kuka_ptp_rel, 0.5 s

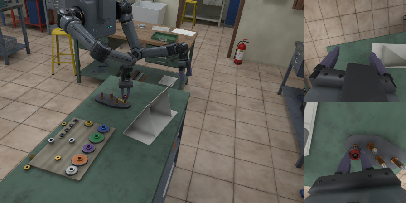R joints 75 10 -116 101 -65 -20 41, 324 -20 88, 0 0 -100, -65 -76 0, 31. L joints 24 0 11 92 -7 -96 -3, 609 310 226, 34 0 -94, 0 -100 0, 94. Torso joints 611. Base. Camera 1354 -1165 1031, -48 69 -54, 79 61 8

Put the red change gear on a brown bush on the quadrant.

R: PTP_REL {A1 -1.21, A2 -0.26, A3 -0.79, A4 -1.74, A5 1.30, A6 -0.58, A7 -1.46}
R: GRIP(0.0)
